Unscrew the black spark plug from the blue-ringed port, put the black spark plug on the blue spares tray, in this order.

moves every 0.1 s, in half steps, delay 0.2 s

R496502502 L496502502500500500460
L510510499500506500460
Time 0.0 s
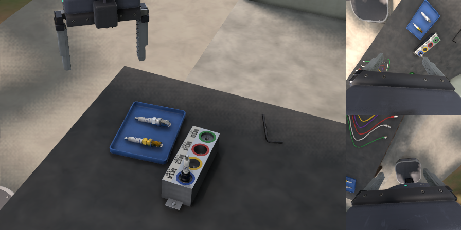C540 R385621373500600500404500472110e314564406 L477618423500600500596500528110e423557480

L530524493500518500460
L550542489500528500500
L561552486498534499460
L565558487498536499460
L565558487499538497461
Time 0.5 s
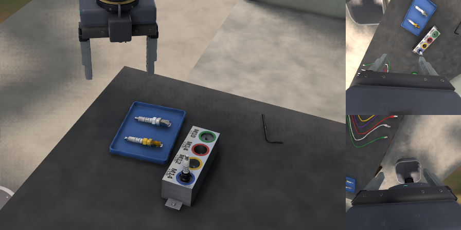C540 R385621373500600500404500472110e314564406 L487626421499600500600501510075e429559473

L564562488499538497500
L562564487500538500500
L558566487500538500500
L555568488499538497500
L546564491499534497500
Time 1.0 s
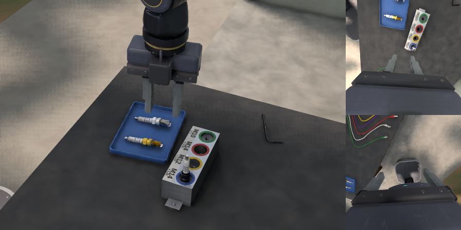C540 R385621373500600500404500472110e314563406 L504642417499600501597501475036e443568462

L535556494498528499500
L519534496498546499500
L508514498498578499500
L500502500499600497500
L496500502499608497500
